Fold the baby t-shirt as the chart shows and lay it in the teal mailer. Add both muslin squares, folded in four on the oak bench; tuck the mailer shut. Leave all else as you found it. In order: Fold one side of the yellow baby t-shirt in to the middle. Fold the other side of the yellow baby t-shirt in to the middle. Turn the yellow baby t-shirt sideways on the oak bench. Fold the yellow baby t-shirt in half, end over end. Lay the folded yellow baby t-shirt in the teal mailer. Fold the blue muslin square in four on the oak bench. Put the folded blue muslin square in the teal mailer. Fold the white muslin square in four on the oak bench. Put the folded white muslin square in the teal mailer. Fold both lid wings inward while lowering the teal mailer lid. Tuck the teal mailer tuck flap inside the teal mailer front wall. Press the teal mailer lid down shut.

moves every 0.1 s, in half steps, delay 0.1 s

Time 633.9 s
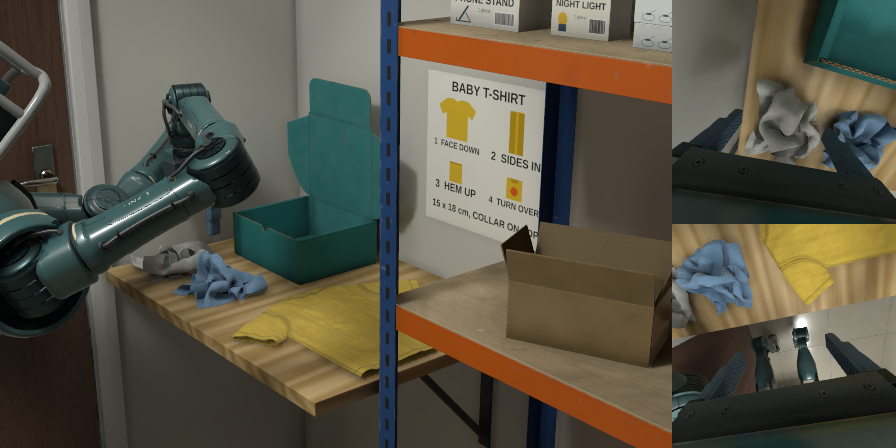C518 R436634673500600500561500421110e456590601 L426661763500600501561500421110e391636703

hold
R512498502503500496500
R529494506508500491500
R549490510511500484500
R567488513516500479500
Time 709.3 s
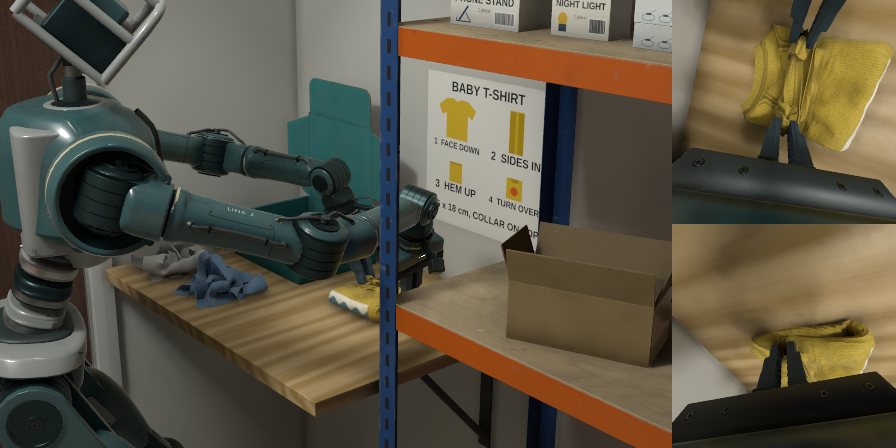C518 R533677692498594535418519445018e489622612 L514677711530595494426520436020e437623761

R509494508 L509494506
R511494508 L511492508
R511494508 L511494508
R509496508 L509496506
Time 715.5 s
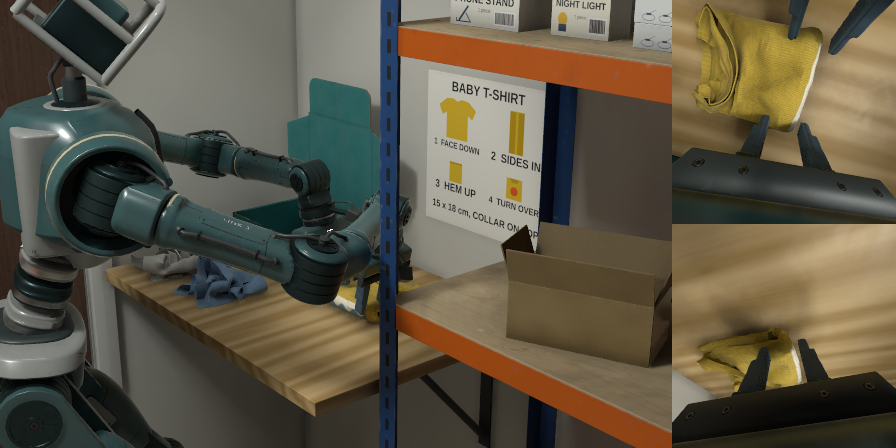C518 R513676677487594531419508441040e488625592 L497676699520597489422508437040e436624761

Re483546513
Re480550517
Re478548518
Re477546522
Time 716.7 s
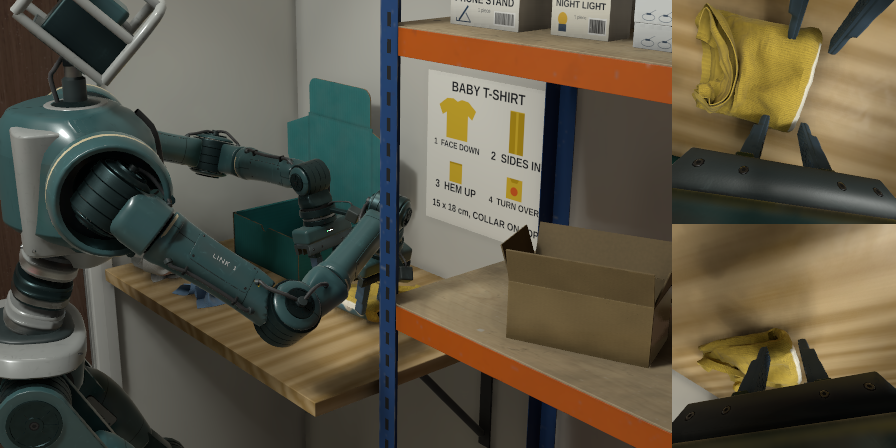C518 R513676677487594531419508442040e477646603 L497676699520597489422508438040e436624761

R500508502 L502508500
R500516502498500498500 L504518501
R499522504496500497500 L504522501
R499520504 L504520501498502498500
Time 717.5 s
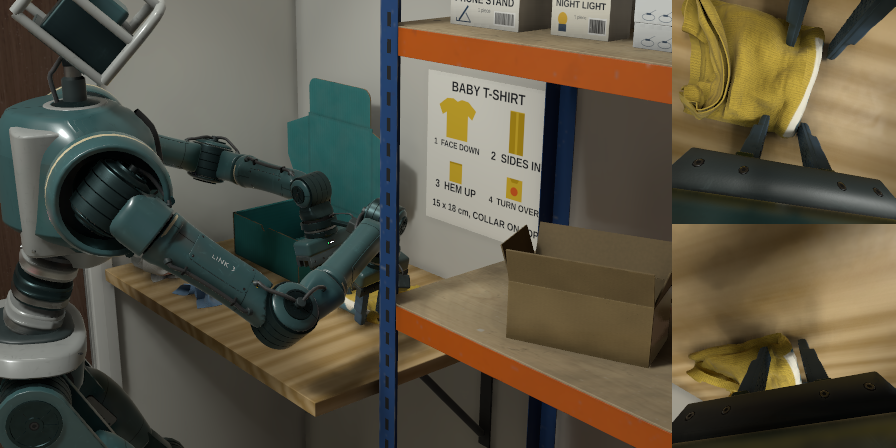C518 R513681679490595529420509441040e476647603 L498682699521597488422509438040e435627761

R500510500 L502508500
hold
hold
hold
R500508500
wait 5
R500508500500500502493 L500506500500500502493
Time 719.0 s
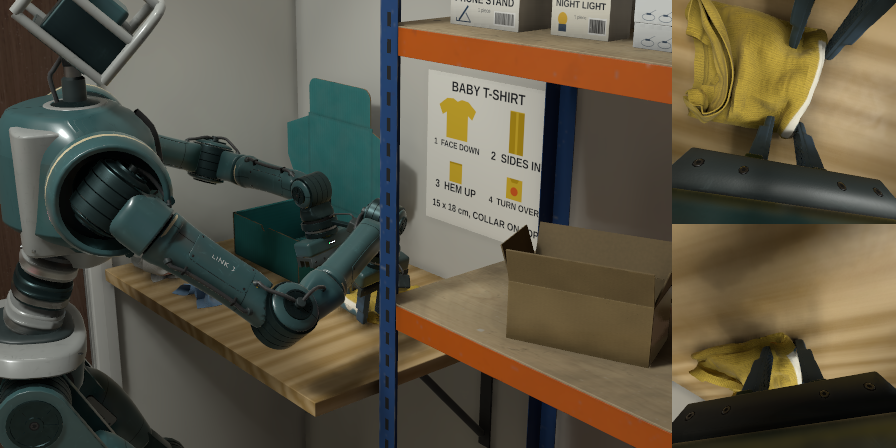C518 R513681679490595529420510441026e476647603 L499682699521597488422510438028e435627761

R498510498497500504493
L498508500500500502493
R496510497498500502493
L498510500499500504494
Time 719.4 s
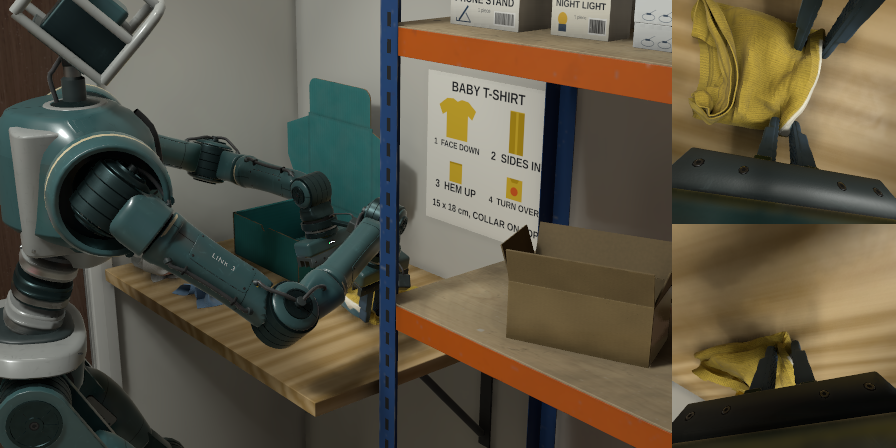C518 R513681679490595529420510441015e477647603 L499682699522597488422510438015e435627761

R498510498498500502494
L496510499500500502496
R498510498499500504496 L496508499
L498510500500500502497
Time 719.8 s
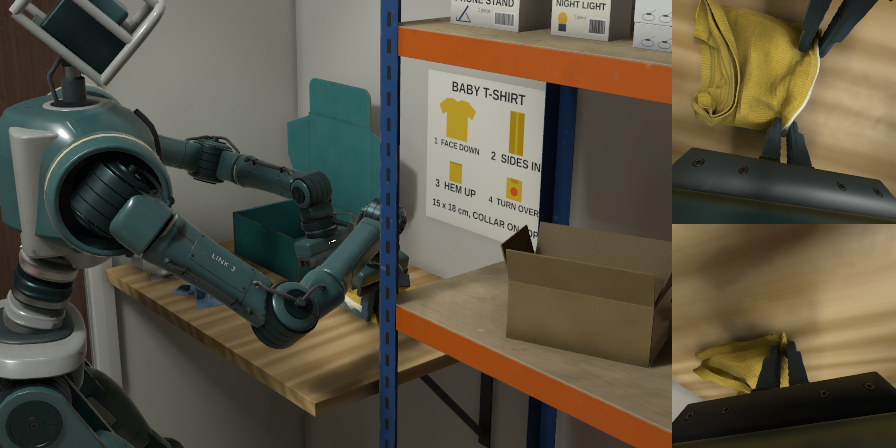C518 R513681679490595529420510441008e477647603 L499681699522597488422510438009e435627761

R498512498498500502497
R498510498
hold
L498508502499500504497
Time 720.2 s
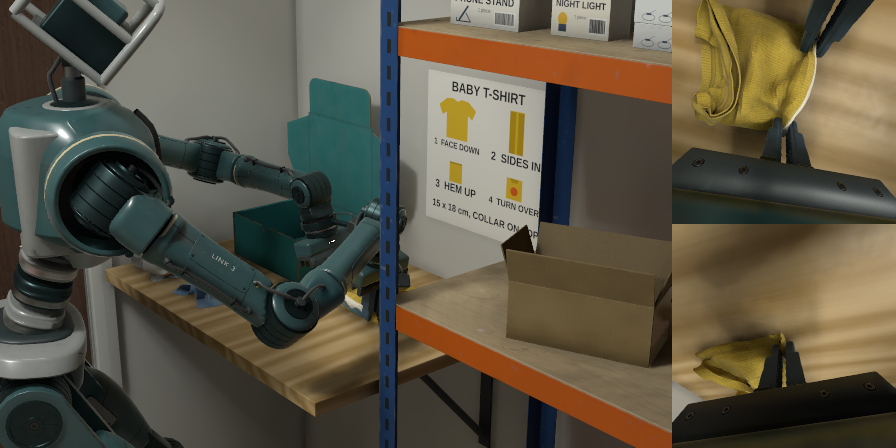C518 R513681679490595529420509441007e477647603 L499681699522597488422510438008e435627761

hold
L498510502500500502500
hold
hold
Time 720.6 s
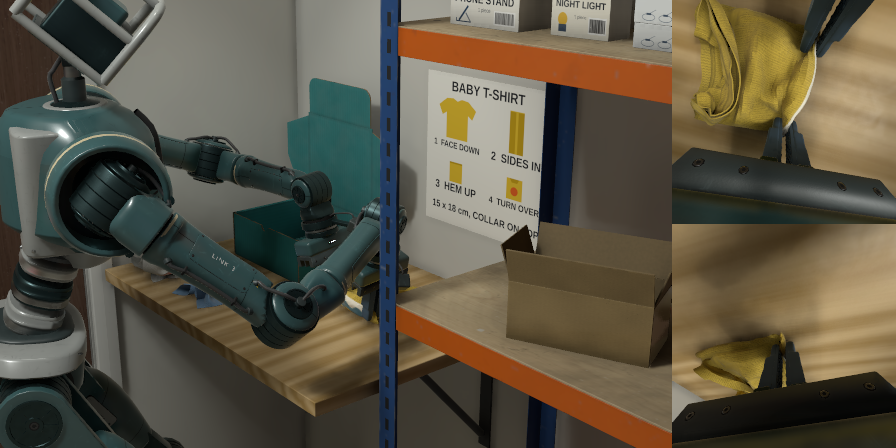C518 R513681679490595529420509441007e477647603 L499681699521597487422509438007e435627761

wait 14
R498508498 L498508500
R498500498e498492500 L498500500e500494498
R500484498e498476500 L498484502e500478500
R500468498500500502497e500462500 L498466502e500462500
R500452500e502456500 L500452500e500454500
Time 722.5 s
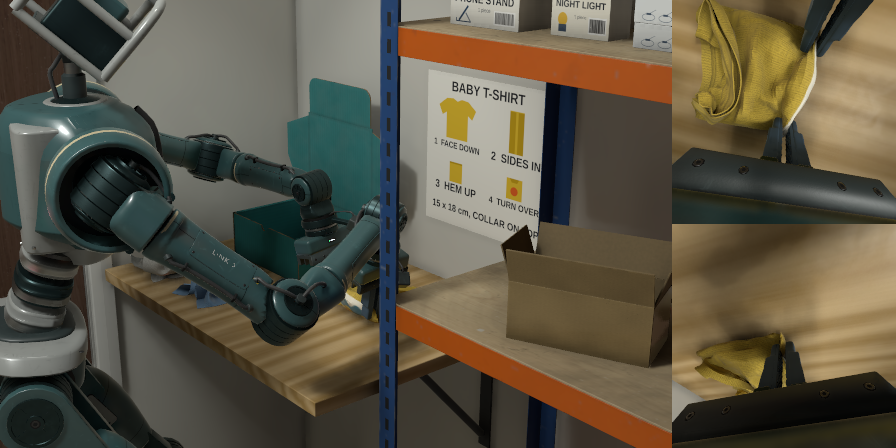C518 R513678678489595528420508441006e477642603 L499679699520597488422508438007e435623761

R500448500e502454500 L500448500e502454500
R500454500e500456500 L500454500e500458500
R500456500e500456500 L500456500e500458500
R500458500e500458500 L500458500e500456500
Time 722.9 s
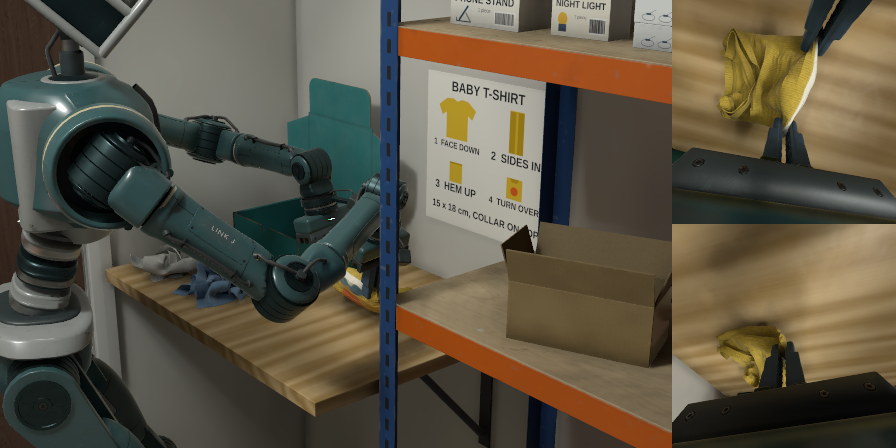C518 R513668678489595529420508441006e477632603 L499668699520597488422508438007e435613761

R500466500e498460500 L500466500e500460500
R500480500e496470499 L500482500e498472500
L500494500
R500500500
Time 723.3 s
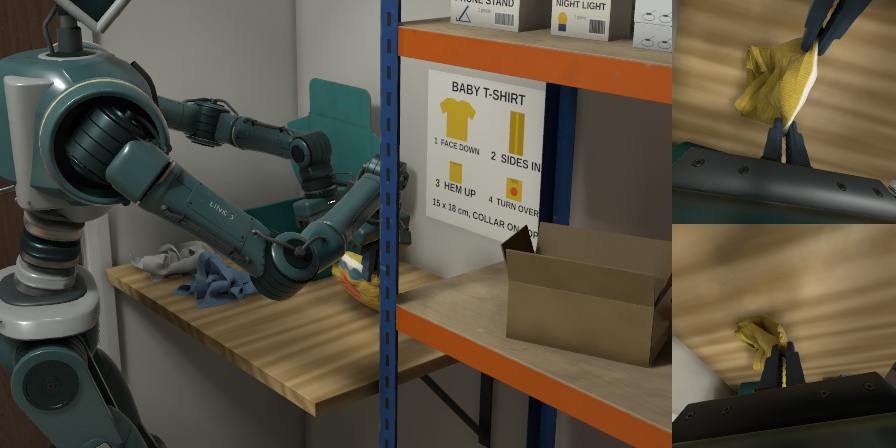C518 R513661679489595529420508441006e476626603 L499662699520597488422508438007e435607760

R500498500 L500496500
R500492500 L500492500
R500492498e500492500 L500492500e500492500
R500492498e498490500 L502492500e500490500
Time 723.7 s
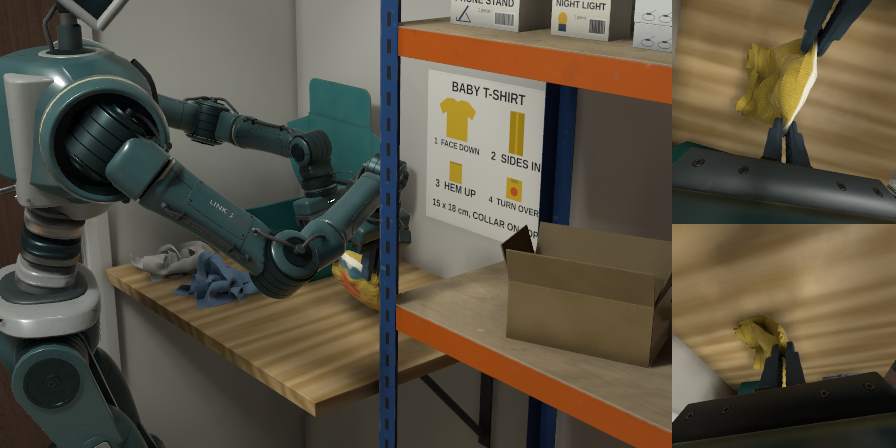C518 R513660678489595528420508441006e476625603 L499661699520597488422508438007e435606761

R500492500e500490500 L500494500e500490500
R500492500e500490500 L500494500e500492500
R502490500e500490500 L500490502e500490500
R500492500e500490500 L500490500e500490500
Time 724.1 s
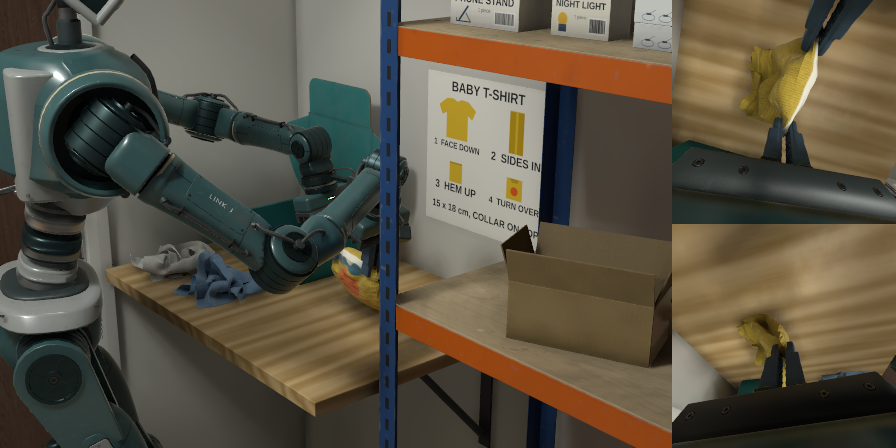C518 R513659678489595529420508441006e476623603 L499659699520597488422508438007e435604760

R500492500e500492500 L500490500e500492500
R500492500e500492500 L500492500e500492500
R500492500e500492500 L500494500e500492500
R500494500 L500494500
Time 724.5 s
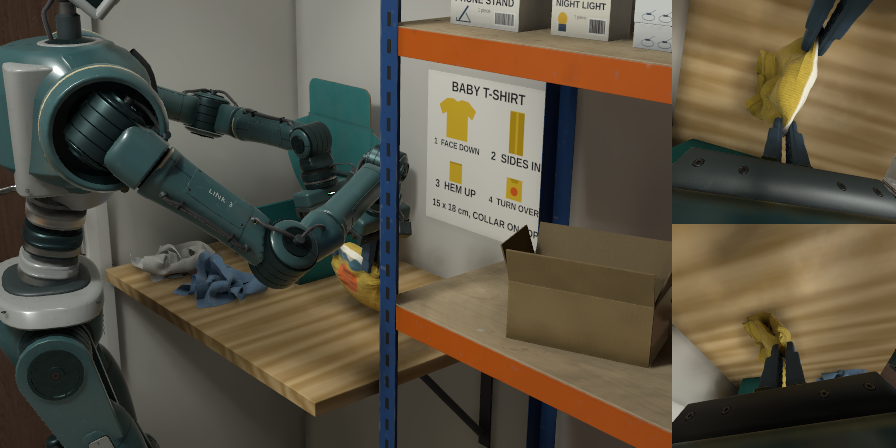C518 R513657678489595529420508441006e476621603 L499657699520597488422508438007e435602760

R500494500 L500494500
hold
hold
L500498500
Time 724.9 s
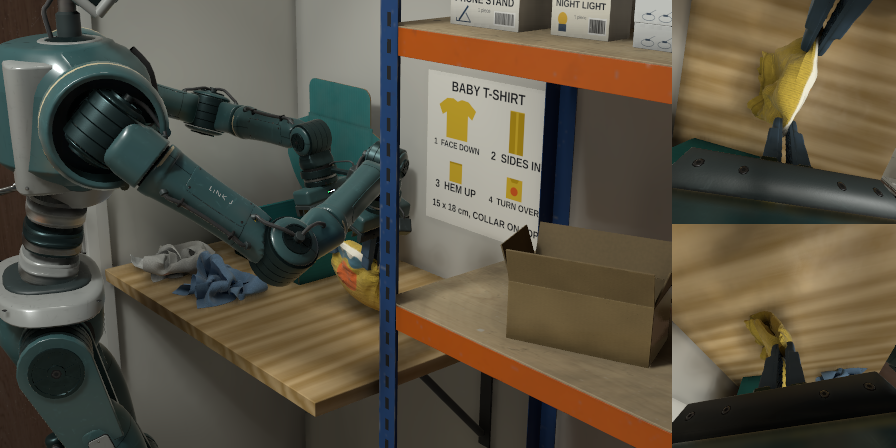C518 R513656678489595529420508441006e477621603 L499657699520597488422508438007e435602761

hold
hold
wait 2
R503488505500502500500 L503488507500502500500
R506476509500506500500 L506476511502506500500
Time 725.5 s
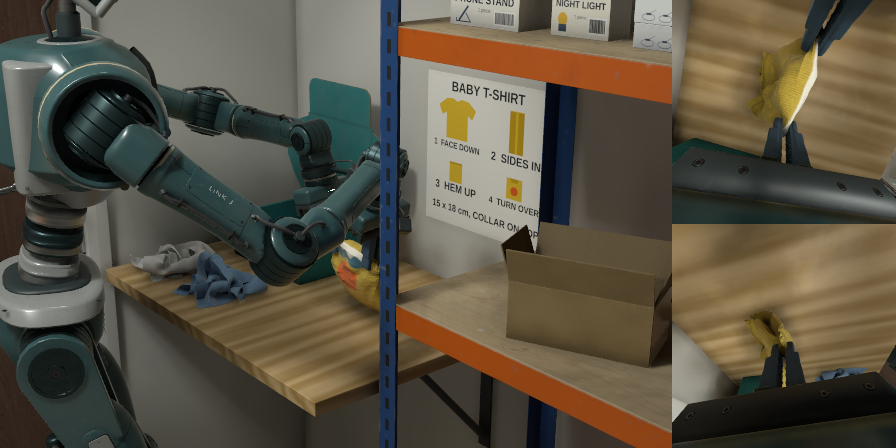C518 R513656678489595528420508441006e477621603 L499656699520597488422508438007e435601761

R507466516500508500500 L509464518502508500500
R508460520500510500500 L512456523502510500500
R510454522502510500500 L513452525502510502500
R510454522502512500500 L513454525502510502500
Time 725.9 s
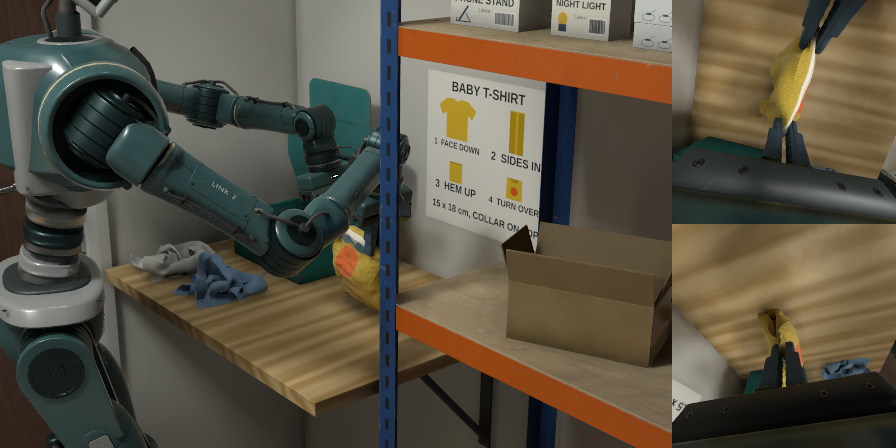C518 R515648682491595529416508447006e479617607 L501648704519597488418509443007e436596762

R508456522500512500500 L515454527502512500500
R508458524500512500500 L515454529504512501500
R505458525502512500500 L515456529504514503500
R505458525504516503500 L515458529501516504500
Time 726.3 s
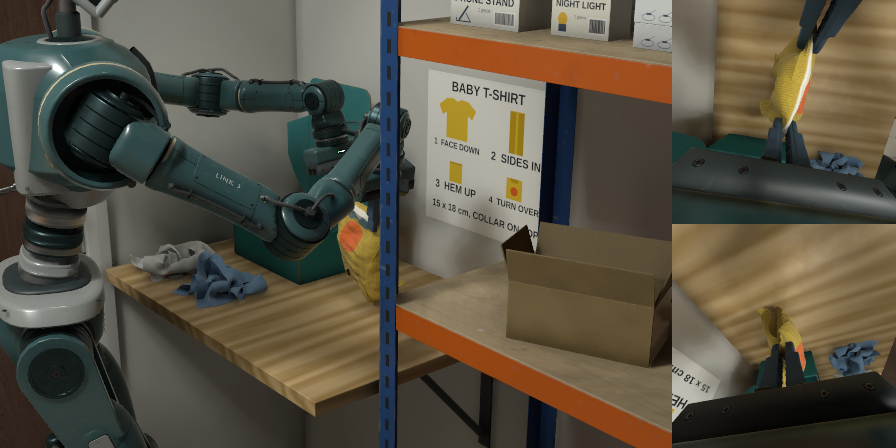C518 R517637688493595531411508455006e482612612 L505637710516598488413509452007e437591764

R505458527503516505500e502482531 L514458531501518504500
R505458527501516504500 L516458534502518502500
R503458529502516502500 L516460534504518503500
R503460529502518502500 L514462533503516505500
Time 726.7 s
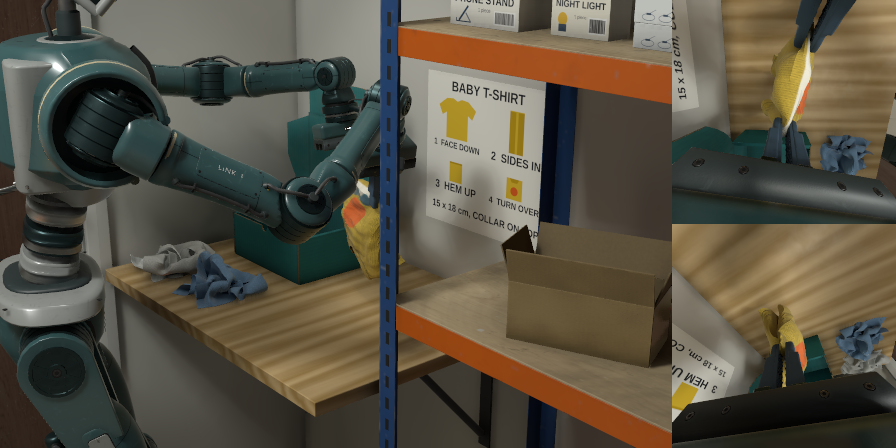C518 R517629693494594533407506465006e483607619 L508629717512598487408507463007e438585764

R502460531502518502500 L516460534501516504500
R500460531502516502500 L516462536501516504500
R499468526502512502500 L512470531502514502500
R500476520502510502500 L510480522502512500500
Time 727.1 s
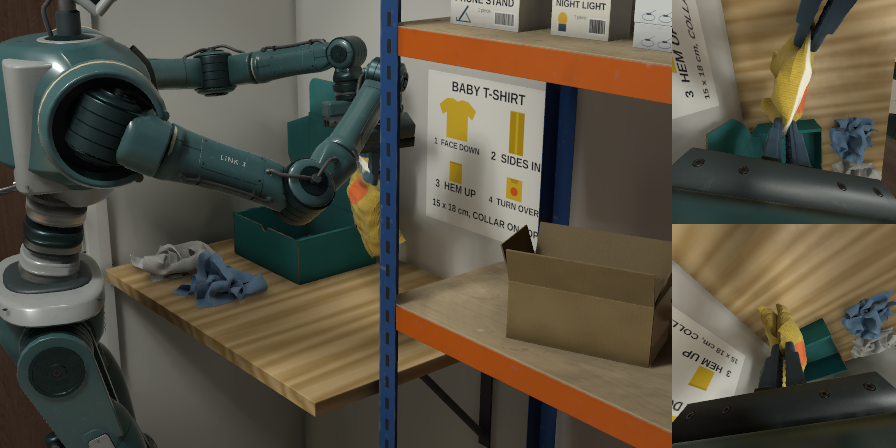C518 R518621700496594535403505476006e484602625 L511620724508599487404504474007e440580763

R500488510502506502500 L506488511
hold
R500500500
hold
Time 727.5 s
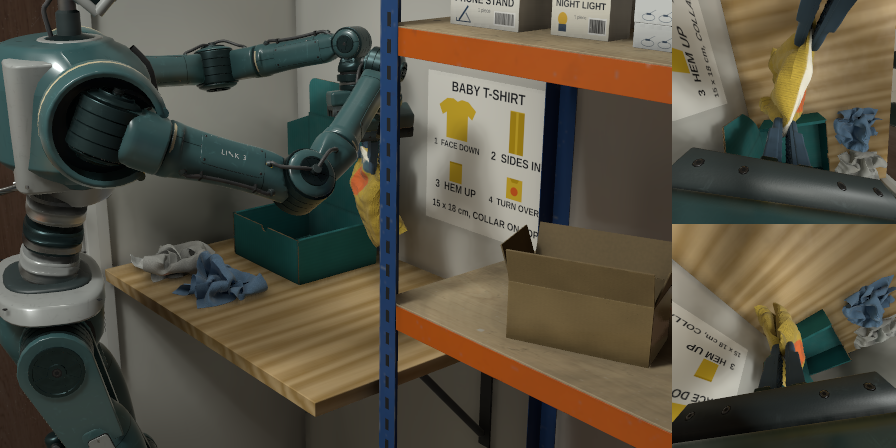C518 R518618702496593535402503480006e484601626 L512618726507599487403504478007e440579762

hold
hold
hold
hold
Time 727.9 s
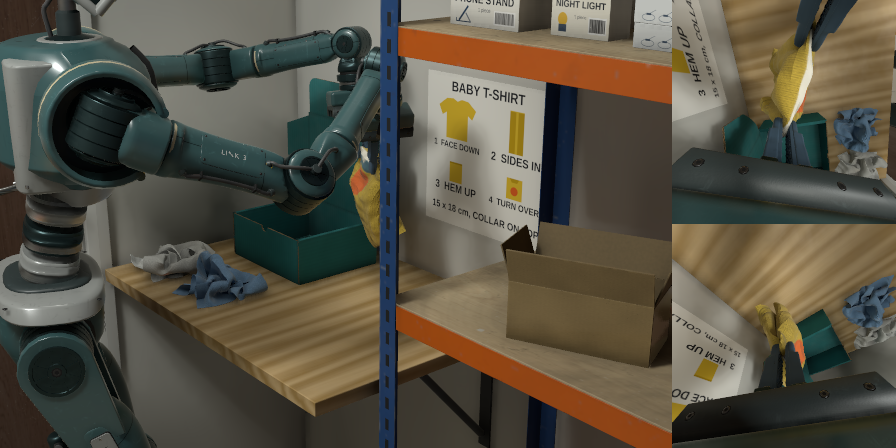C518 R518618702496593536402503479006e484601626 L512618726507599488403504477007e440579762

hold
hold
hold
B500499502
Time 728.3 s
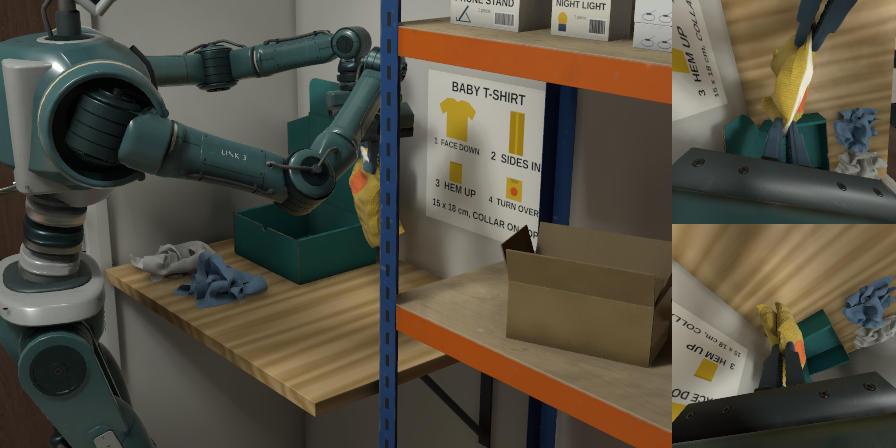C518 R518618702496593536402504479006e484601626 L512618726507599488403504477007e440579762

B500495509
B500489520
B500484531
B501479541
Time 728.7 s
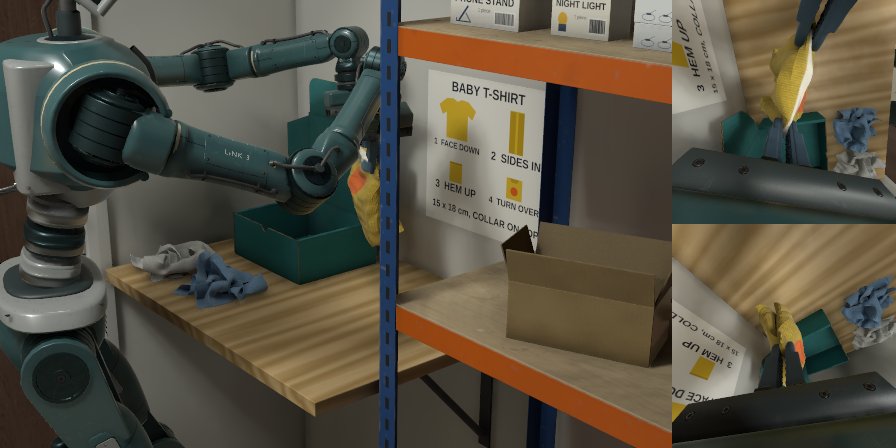C518 R516618704494593535403504475006e486601627 L510618729508599488404504473007e436579761

B501474549
B501470556
B501467562
B502465565
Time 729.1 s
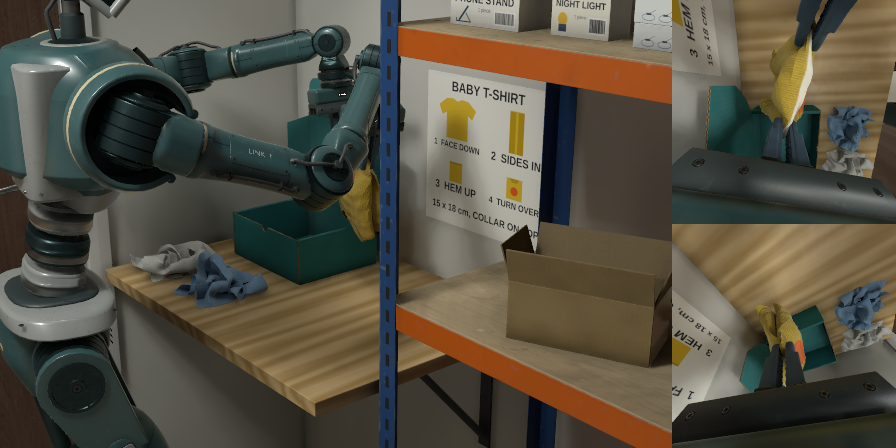C518 R511618713489593534408503461006e494601633 L501618736510599489409504459007e422579756

B502465567
L500500500500500502500 B502465567
B502466564
L500500500 B502468560
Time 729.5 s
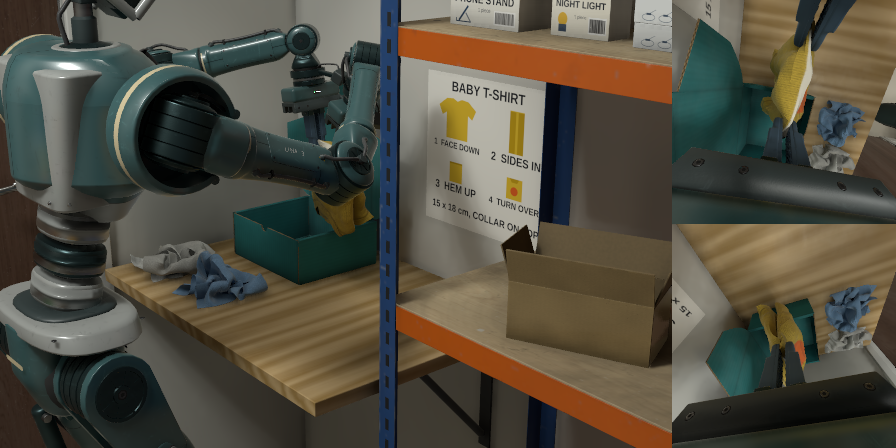C518 R501618724482593531419503441006e502601641 L486618744511599491420504440007e407579747

B501472554
B501476547
B501481538
B500486528
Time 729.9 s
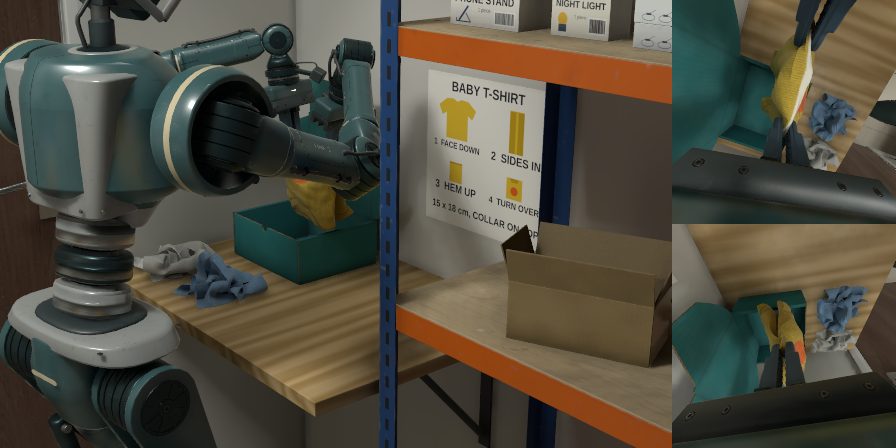C518 R495618729478593528428504431006e507601647 L477618747512599493429504429007e397579739

B500491516
hold
hold
hold
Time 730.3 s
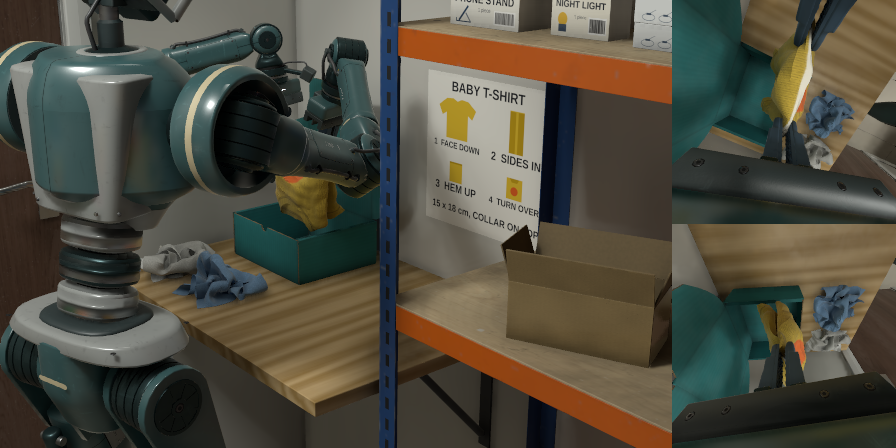C518 R493618730477593527431503428006e508601649 L474618748512599493432504427007e395579737

hold
hold
hold
hold
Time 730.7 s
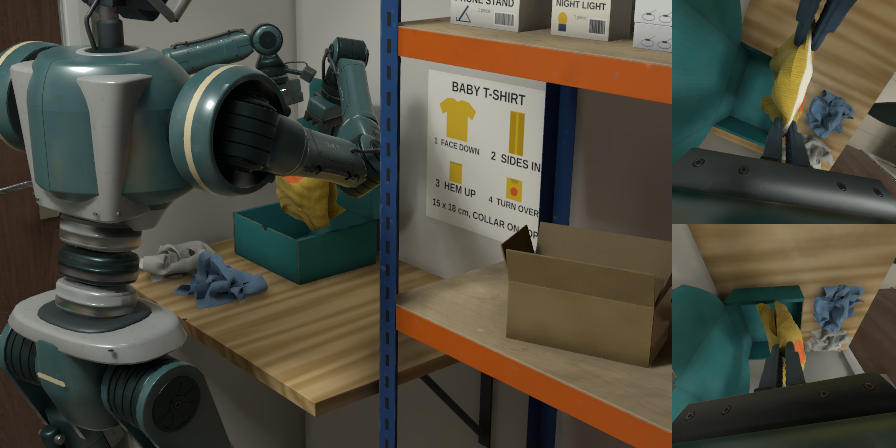C518 R493618731477593527430503428006e508601649 L474618748512599493432504427007e395579737

hold
hold
hold
hold
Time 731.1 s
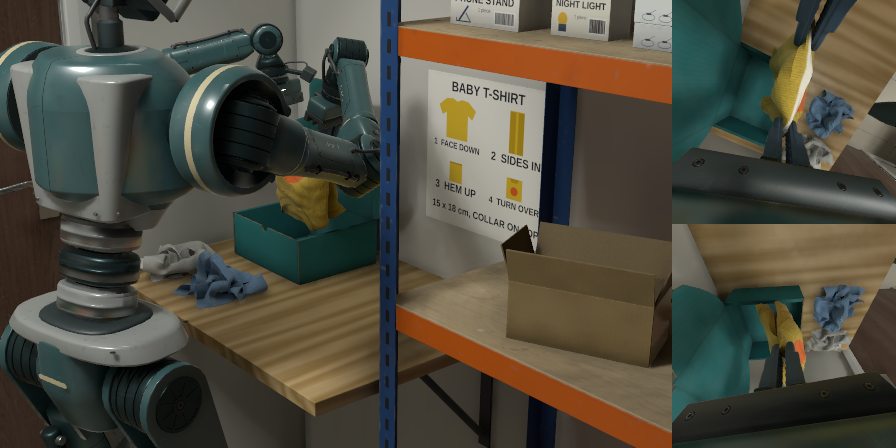C518 R493618731477593527430503428006e508601649 L474618748512599493432504427007e395579737

hold
hold
hold
hold
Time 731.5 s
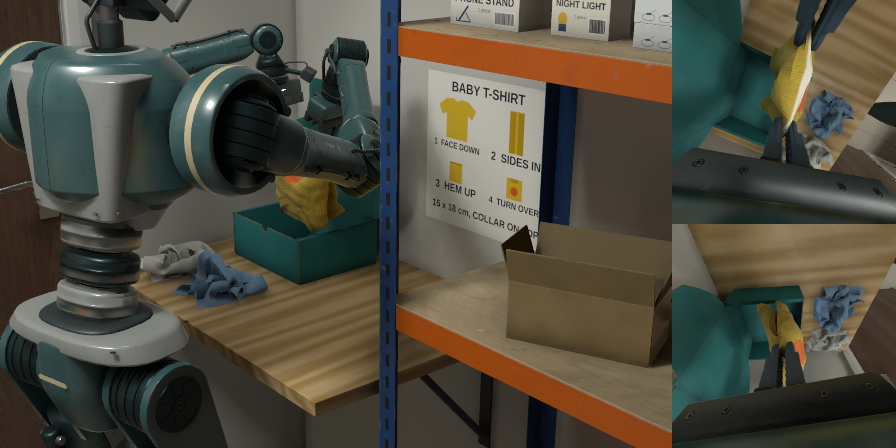C518 R493618731477593527430503428006e508601649 L474618748512599493432504427007e395579737

hold
R490500500498500502500 L491500502497502504500
R478502500497500506500 L481502502497504506500
R467502502494502509500 L471502504494506509500
R461504503494502511500 L464504505492510511500
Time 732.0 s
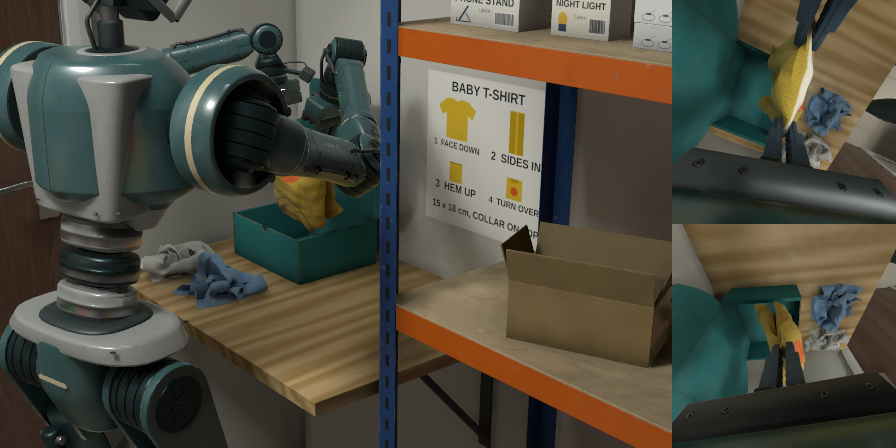C518 R490619731474593526430500429006e506601650 L471619748509599491430500428007e394579737

R457502502494502511500 L464504507491510513500
R457504500492504511500e492494509 L464504505493510513500
R457504502492504511500e492492509 L462502505493510513500
R459502502491502513500 L462502507491510513500
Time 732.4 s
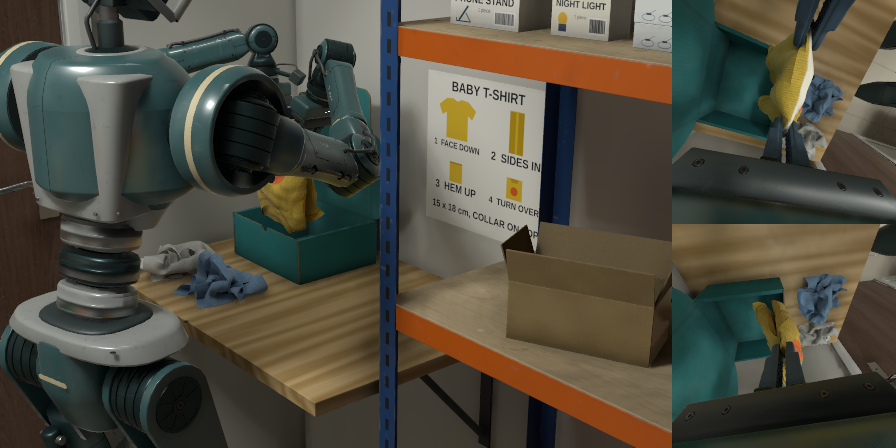C518 R479619731467592521428490431006e503601652 L462619750498599485425488435007e392579737

R455502501491502513500 L462504507491510513500e491490502
R455504501494502511500e486500508 L462504507491510513500e489480506
R457504500494502511500e495496505 L464502507491510513500e489478504
R459502500491504513500e497496504 L464500505492510511500e491480502
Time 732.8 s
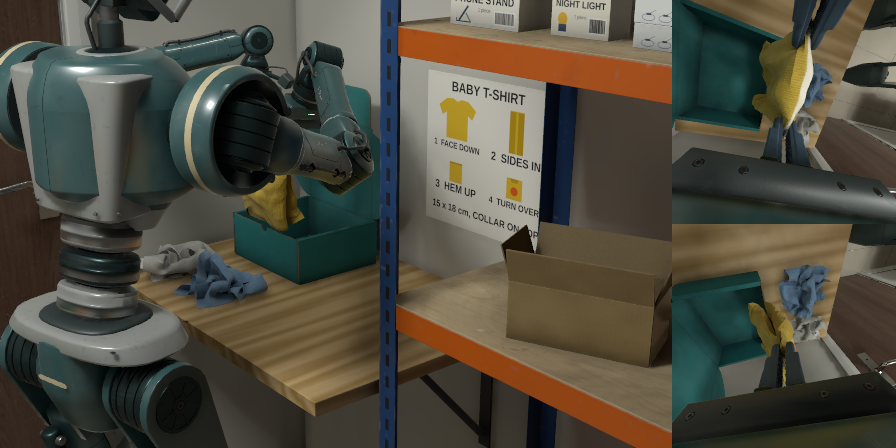C518 R471620731460590517428481433006e500600654 L455620751489597479422479441007e391575738

R465502501494504511500e486502508 L471502504494508511500e493484503
R475500501495502507500 L477500504497506507500e495488503
R488500500497500504500 L489500502497504504500e498494502
R496500499
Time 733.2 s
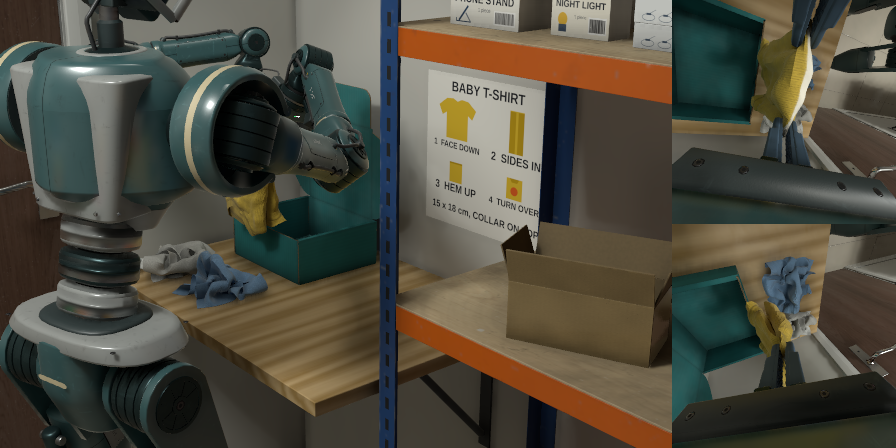C518 R464620732455588514428473435006e498600655 L449620752482595476420471447007e389573738

hold
L500500500
R500500500
hold
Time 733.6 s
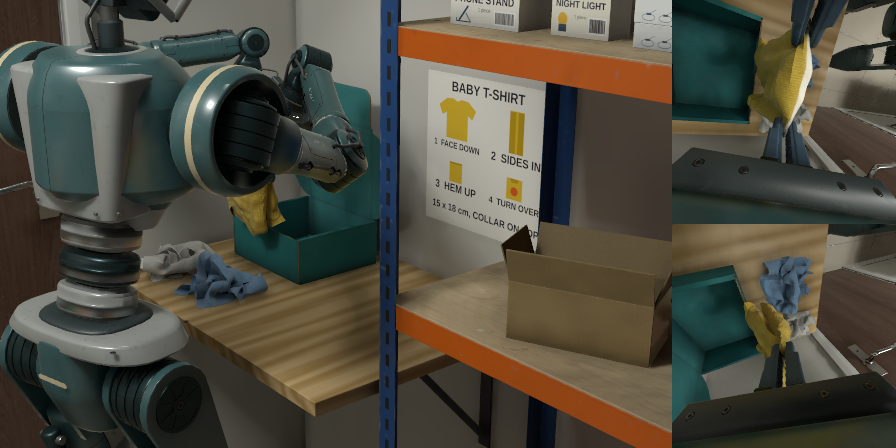C518 R464620732455588514429473435006e498601655 L449620752481595476420471447007e389573738

hold
hold
R500506500e500506500 L500506500e500506500
R500520500e500520500 L500520500e500520500
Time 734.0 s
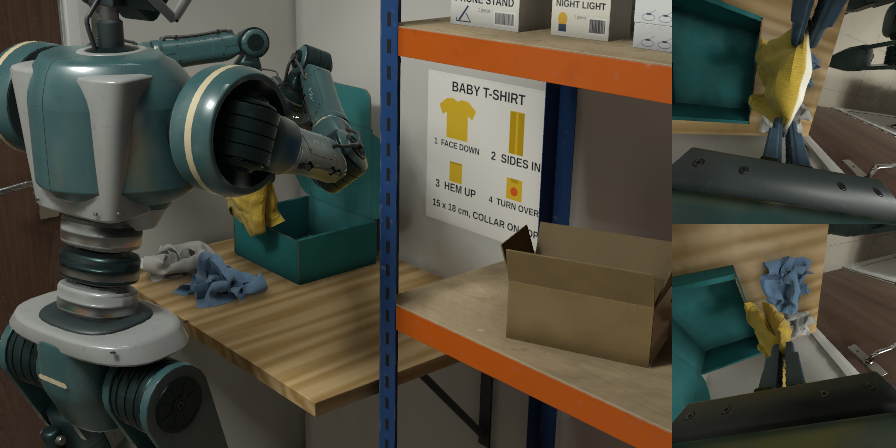C518 R464620732455588514429473435006e498601655 L449620752481595476420471447007e389573738

R500536500e500536500 L500536500e500534500
R500548500e500546498 L500550500e500544500
R500554500e500550498 L500554500e500550500
R500550500e500546498 L500550500e500548500
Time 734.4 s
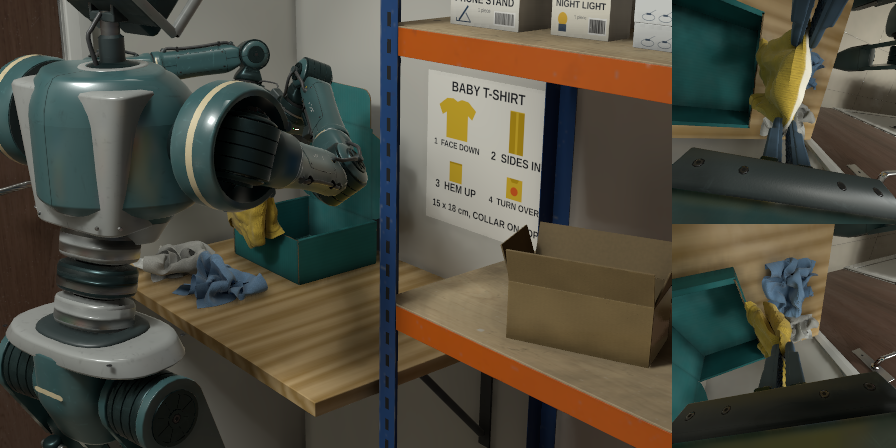C518 R464629732455588514429473435006e498610655 L449629752481595476421471447007e389583738

R500544500e500544500 L500542500e500544500
R500536500e500540502 L500536500e502540500
R500526500e499532504 L500526500e502532500
hold
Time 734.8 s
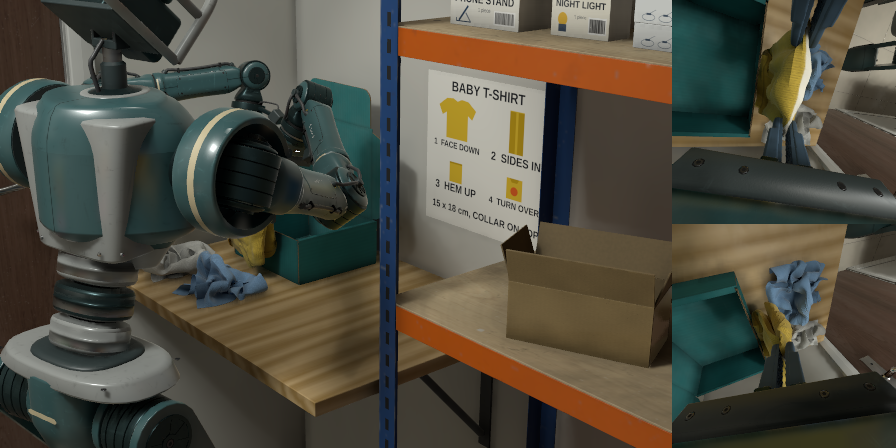C518 R464639732455588514429473435006e498619655 L449639752481595476420471447007e389591738

hold
hold
hold
hold
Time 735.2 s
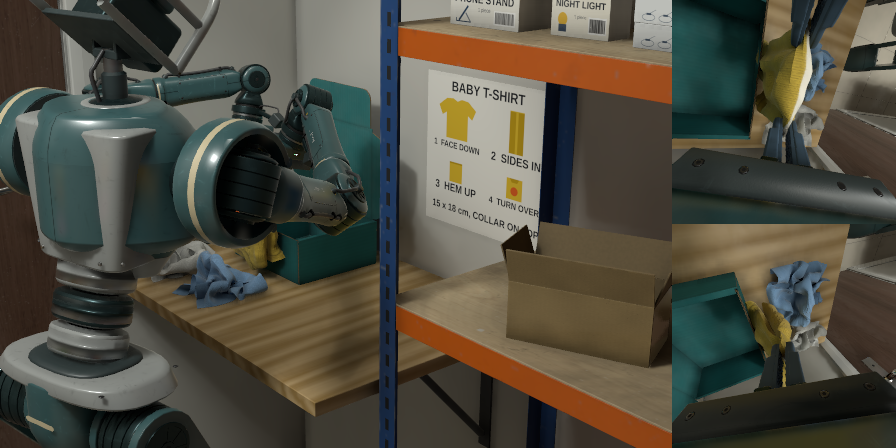C518 R464639732455588514429473435006e498619655 L449639752481595476420471447007e389591738

hold
hold
hold
hold
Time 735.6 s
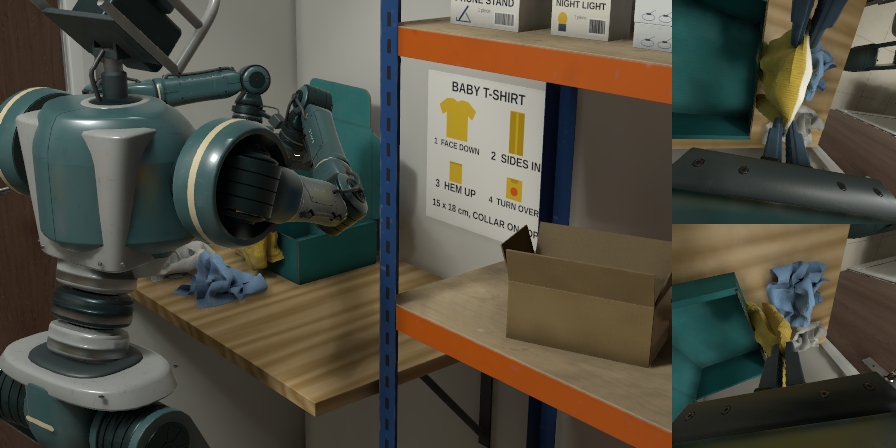C518 R464639732455588514429473435006e498619655 L449639752481595476420471447007e389592738

hold
hold
hold
hold
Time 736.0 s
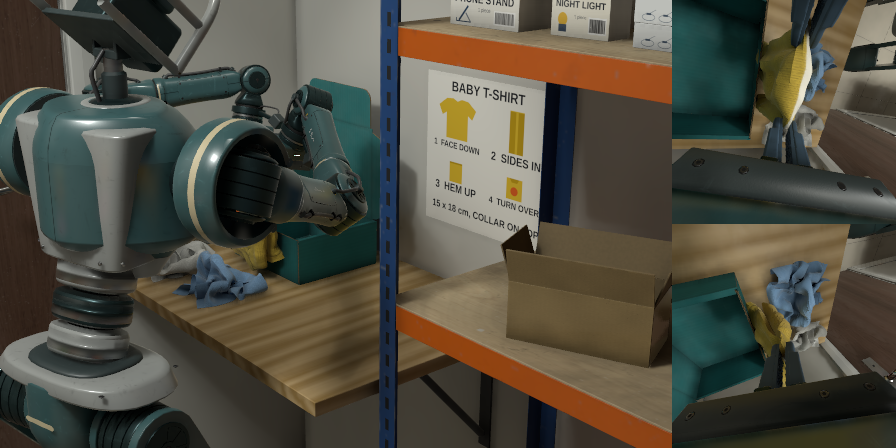C518 R464639732455588514429473435006e498619655 L449639752481595476420471447007e389592738

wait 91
R506500503 L504500503
R511500508500502498500 L511500508502500498500
R518500514503502496500 L518502514503500496500
R521500516505502495500 L521502516503500494500
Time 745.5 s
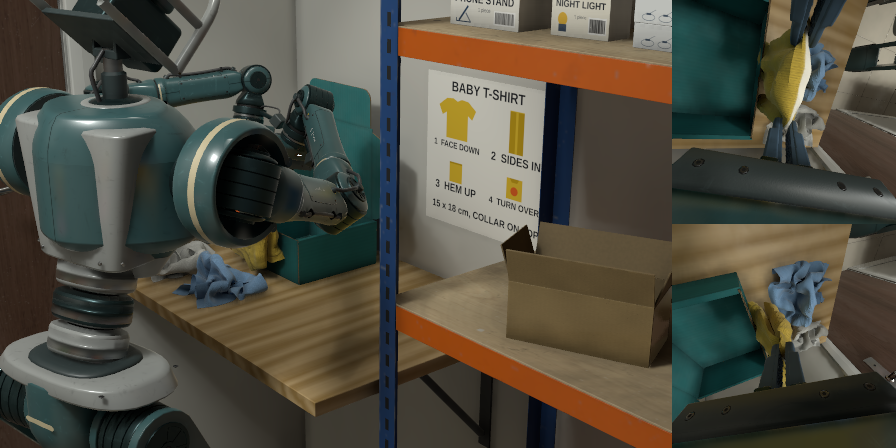C518 R465639733456588515428474436006e498618656 L451639753482596477420473446007e391591738

R523502517503504494500 L521502518505500495500
R523502517503504494500 L521502518505500495500
R523502517505504493500 L523502519505500493500
R523504517505504493500 L523504517505500493500
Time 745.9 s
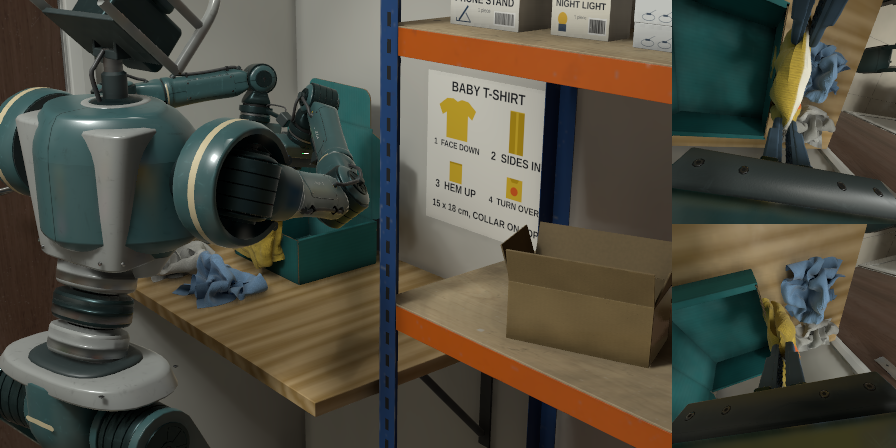C518 R470640737460590518425480437006e499616656 L456640757487597480419478445007e395591737

R523504517503504493500 L523506517505500493500
R525506517503504493500 L523508517505500493500
R523508517505504493500 L523508517505500493500
R524510515505504495500 L523508517505500493500
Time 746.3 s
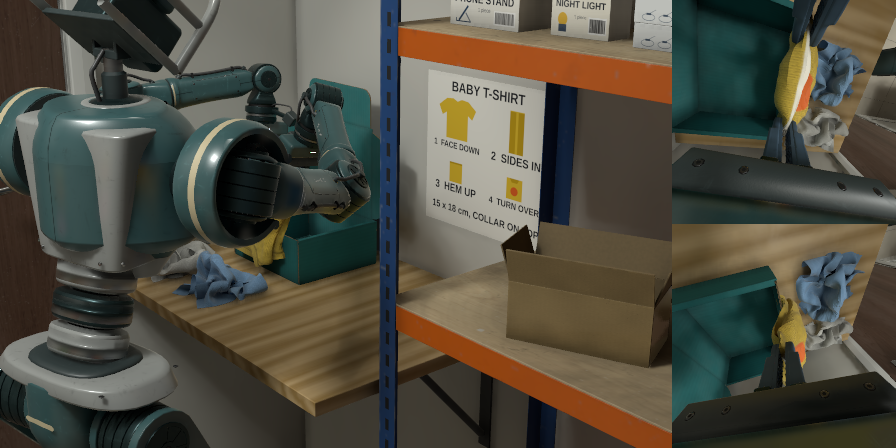C518 R476641740466591522422486439006e499614657 L461641761492598484418485444007e398592736

R522510514505504495500 L522510514505498493500
R522512514505504493500 L520512512505498493500
R520514514506504491500 L518514514506500491500
R518516514505504493500 L516518513506500491500
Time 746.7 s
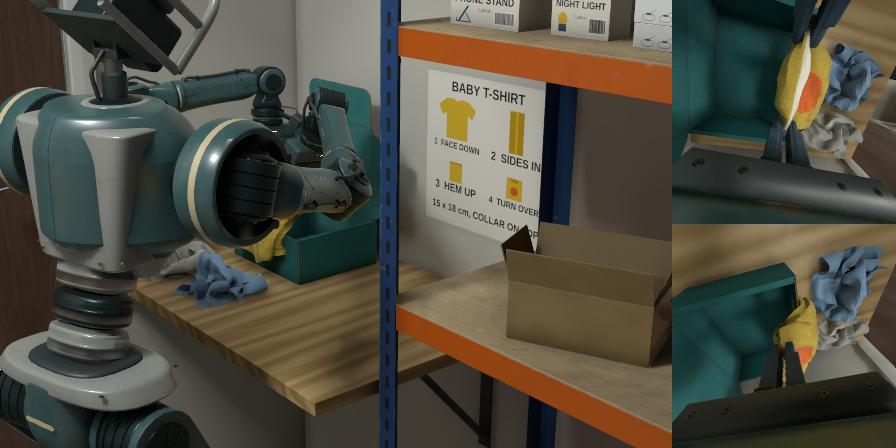C518 R480643744471592527420492440006e500613656 L466643764498599488418491443007e400593735

R516520511505504493500 L516522513505500493500
R516524511505504493500 L516522511505500493500
R516524511505504493500 L517522509506498491500
R515524509505504493500 L514524511506498491500
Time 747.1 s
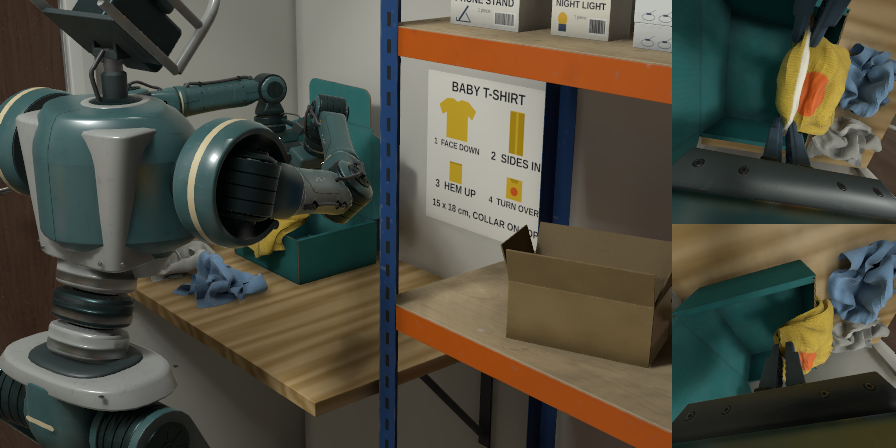C518 R484648746476592531418498442006e500615656 L469648767504600492418498443007e401596735

R513524509505504493500 L512524511505500493500
R513522509505504493500 L513522509505500493500
R513522509503504493500 L511524508505500493500
R511524508503502493500 L511526508505498493500
